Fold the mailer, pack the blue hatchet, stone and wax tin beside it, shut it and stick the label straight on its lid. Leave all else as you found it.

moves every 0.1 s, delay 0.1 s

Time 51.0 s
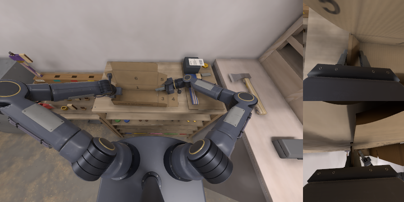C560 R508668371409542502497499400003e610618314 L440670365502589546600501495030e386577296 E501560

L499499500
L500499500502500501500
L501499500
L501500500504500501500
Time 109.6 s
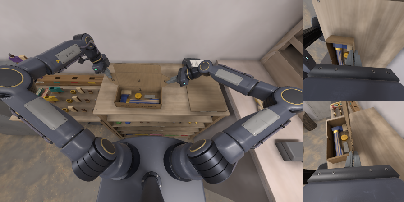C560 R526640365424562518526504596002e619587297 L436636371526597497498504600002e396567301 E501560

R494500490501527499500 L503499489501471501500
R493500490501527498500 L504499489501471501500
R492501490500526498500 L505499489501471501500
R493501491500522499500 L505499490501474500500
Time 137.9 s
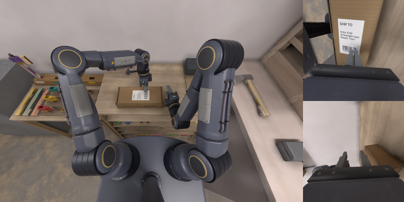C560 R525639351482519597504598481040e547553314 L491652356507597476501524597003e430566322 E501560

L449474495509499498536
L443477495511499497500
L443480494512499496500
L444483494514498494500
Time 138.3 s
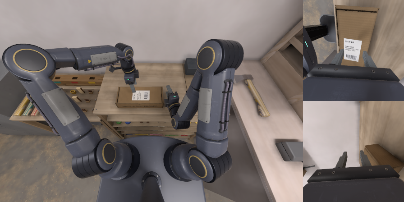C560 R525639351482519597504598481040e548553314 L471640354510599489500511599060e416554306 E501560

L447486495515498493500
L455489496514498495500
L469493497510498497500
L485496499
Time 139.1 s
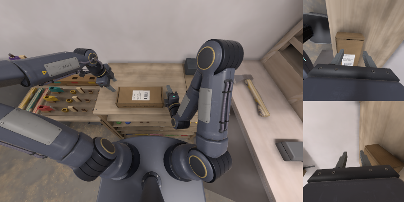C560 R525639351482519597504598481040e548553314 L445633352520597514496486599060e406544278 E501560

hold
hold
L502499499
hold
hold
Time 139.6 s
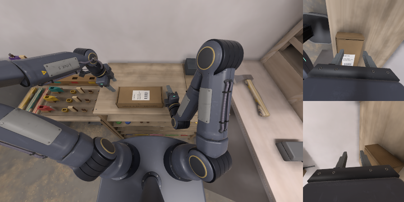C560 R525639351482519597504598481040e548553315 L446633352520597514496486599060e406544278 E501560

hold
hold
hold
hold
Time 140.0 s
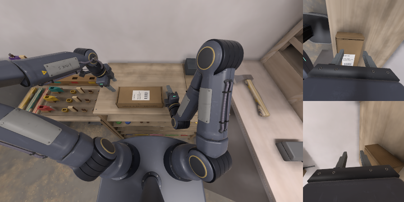C560 R525639351482519597504598481040e548553315 L446633352520597514496486599060e406544278 E501560

hold
hold
hold
hold
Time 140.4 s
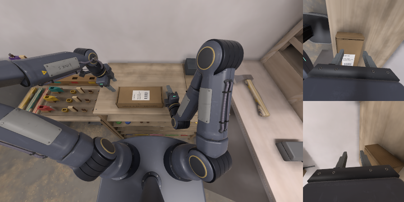C560 R525639351482519597504598481040e548553315 L446633352520597514496486599060e406544278 E501560

done
